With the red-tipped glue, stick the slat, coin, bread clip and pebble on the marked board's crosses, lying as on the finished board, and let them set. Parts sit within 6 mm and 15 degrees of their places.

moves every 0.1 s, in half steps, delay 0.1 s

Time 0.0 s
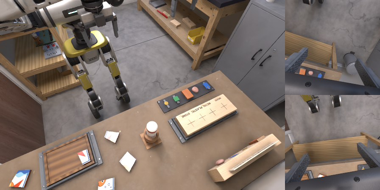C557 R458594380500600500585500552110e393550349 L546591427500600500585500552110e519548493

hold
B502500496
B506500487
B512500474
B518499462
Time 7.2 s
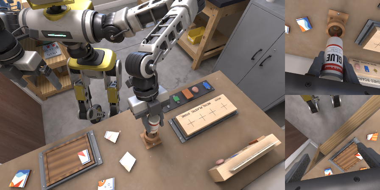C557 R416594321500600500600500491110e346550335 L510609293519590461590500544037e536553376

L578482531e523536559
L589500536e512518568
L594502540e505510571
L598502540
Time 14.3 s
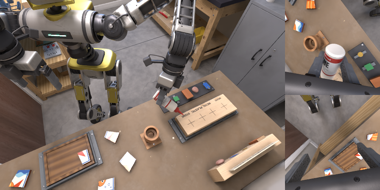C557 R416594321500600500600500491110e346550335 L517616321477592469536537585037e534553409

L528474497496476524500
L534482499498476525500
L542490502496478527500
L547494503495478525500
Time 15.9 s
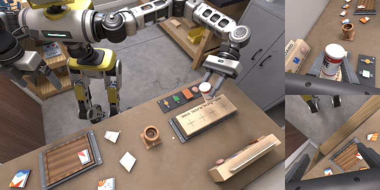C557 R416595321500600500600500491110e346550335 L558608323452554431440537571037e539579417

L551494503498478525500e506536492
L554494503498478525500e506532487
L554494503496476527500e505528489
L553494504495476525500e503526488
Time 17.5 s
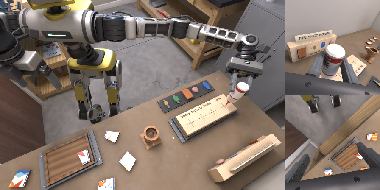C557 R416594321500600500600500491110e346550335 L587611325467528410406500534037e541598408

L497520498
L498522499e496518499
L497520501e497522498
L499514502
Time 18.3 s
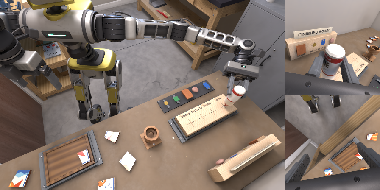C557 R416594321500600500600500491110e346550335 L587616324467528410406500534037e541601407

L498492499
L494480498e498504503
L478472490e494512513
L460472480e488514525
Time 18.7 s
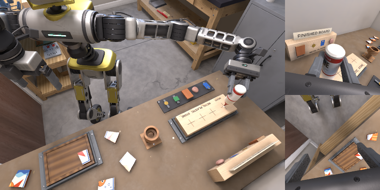C557 R416594321500600500600500491110e346550335 L585612323467528410406500534037e540602409

L446484473
L441498470
L457512478
L478520490
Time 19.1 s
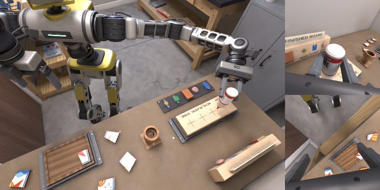C557 R416594321500600500600500491110e346550335 L574611317468528410406500534037e538605414

L492524497
L498522499
L500514500
hold
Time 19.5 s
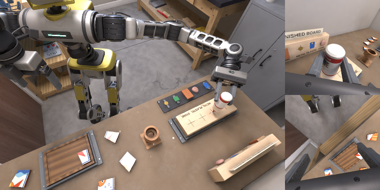C557 R416594321500600500600500491110e346550335 L573616317467528410406500534037e537607415

hold
L500492500
L497480498
L481472489
L464472483
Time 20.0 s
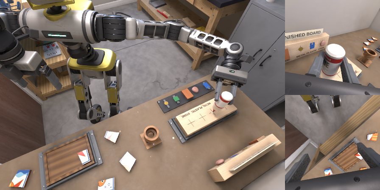C557 R416594321500600500600500491110e346550335 L572613317467528410406500534037e537606415

L452484477
L451500476
L465512484
L481518492
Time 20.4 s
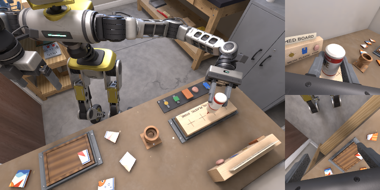C557 R416594321500600500600500491110e346550335 L562611312467528410406500534037e536606418

L492524497
L498522499
L500514500
hold
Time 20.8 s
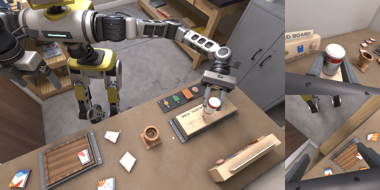C557 R416594321500600500600500491110e346550335 L560616311467528410406500534037e535607418

hold
L500492500
L497480498
L479470488
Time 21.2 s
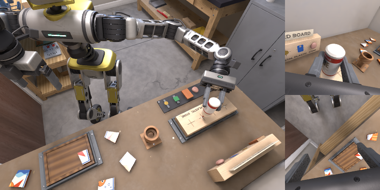C557 R416594321500600500600500491110e346550335 L560614311467528410406500534037e536607418

L460472480
L449484475
L447498474
L464512483e496510502
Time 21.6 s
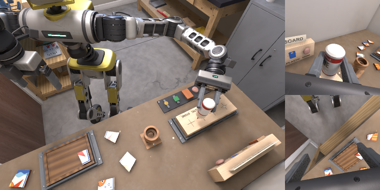C557 R416594321500600500600500491110e346550335 L550610306467528410406500534037e536604419

L481520492e494516501
L492524497e495510504
L498522499
L500514500
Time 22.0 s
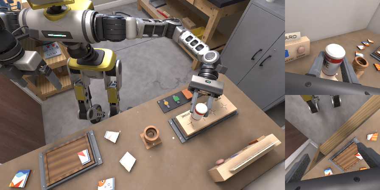C557 R416594321500600500600500491110e346550335 L547615305467528410406500534037e535607419

hold
hold
L500490500500500500500
L498474499
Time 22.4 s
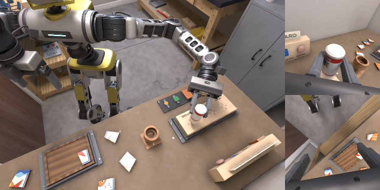C557 R416594321500600500600500491110e346550335 L547615305467528410406500534037e535607419

L486456495
L472448491
L446458483
L422474476
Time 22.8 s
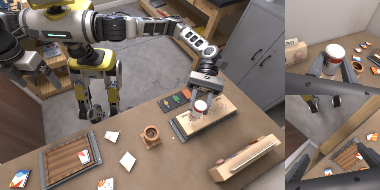C557 R416594321500600500600500491110e346550335 L541606303467528410406500534037e536602420

L410482473e507474497
L407486473e509470494
L405490472e514454483
L408494472e517444478
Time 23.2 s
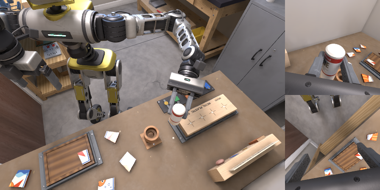C557 R416594321500600500600500491110e346550335 L520603296468528410406500534037e538594418

L420504475e517438471
L437520482
L461542490e507444471
L482558498e506468477
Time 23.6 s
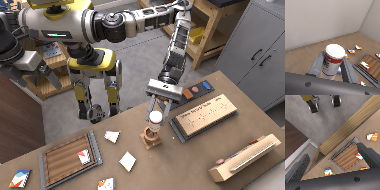C557 R416595321500600500600500491110e346550335 L506607292467528410406500534037e541580411

L496558499e504498483
L500548500
L502544501
L502538501
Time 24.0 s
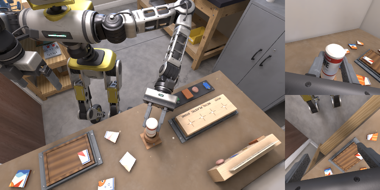C557 R416594321500600500600500491110e346550335 L506619292467528410406500534037e542583409

L502534501
L500526500
L500514500
hold
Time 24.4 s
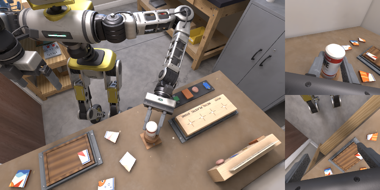C557 R416594321500600500600500491110e346550335 L506624292467528410406500534037e542588408

L502502501
hold
hold
L500502500500500500516
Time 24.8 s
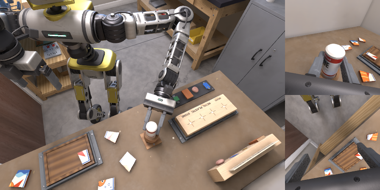C557 R416594321500600500600500491110e346550335 L506624292467528410406500534037e542589409

hold
hold
hold
L501498503
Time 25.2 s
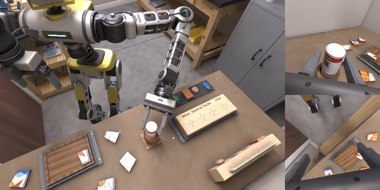C557 R416594321500600500600500491110e346550335 L506625292467528410406500534053e542589409

L505496513
L511492529e484522542
L518484551e468532568
L523480566501502498500e452552588
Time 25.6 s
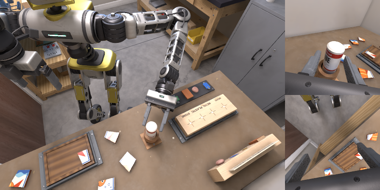C557 R416594321500600500600500491110e346550335 L508623299467528410406500534053e538594418

L521488558501510491500e452564567
L518498541501520484500
L516504526502526479500
L517506521503528478500
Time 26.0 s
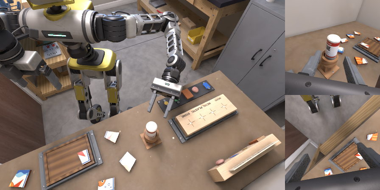C557 R416594321500600500600500491110e346550335 L513621309459532414412510546053e531605428

L515506520503528478500
L515506520500528478500
L517508521500528478500
L517506521503526478500
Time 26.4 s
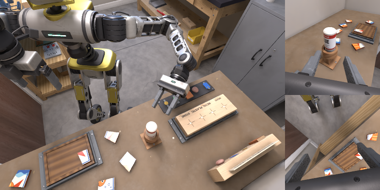C557 R416594321500600500600500491110e346550335 L516623314448541425426523563053e532607426

L515506520503526478500
L517508521501528477500e511500481
L517510521501528477500
L518508520502526479500
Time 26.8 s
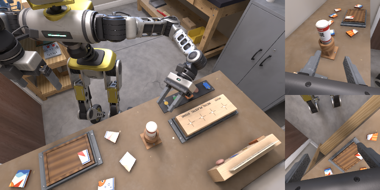C557 R416594321500600500600500491110e346550335 L520624318442551437446534577053e534606422

L520508521502526479500
L519508522503528478500
L519508522501528477500
L520508521501528477500
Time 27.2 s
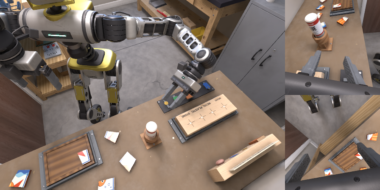C557 R416594321500600500600500491110e346550335 L524626323439562450470540586053e536603419

L520508521503526478500
L520508521503526478500
L521506522501528477500
L521506522501528477500e507492486
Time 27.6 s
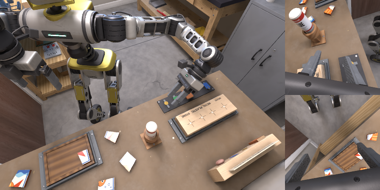C557 R416594321500600500600500491110e346550335 L529628328442573463496542591053e538600416

L521508522503526478500e505496489
L521508522503526478500
L523508520500528478500
L523506520500528478500
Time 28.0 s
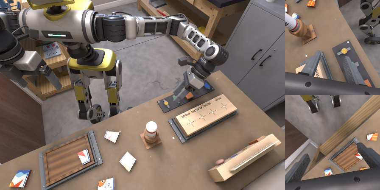C557 R416594321500600500600500491110e346550335 L534629333449583475522540589053e540598413

L521506522503528478500
L521508522503526478500
L523506520501526477500
L525506520501528477500
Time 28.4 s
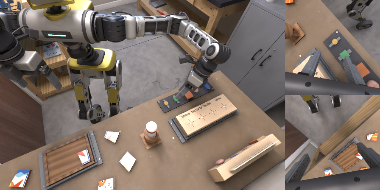C557 R416594321500600500600500491110e346550335 L539631337460591486546533582053e540596413

L525506520503528478500
L523506520503528478500e500482507
L523506520501528477500
L525506520501526477500
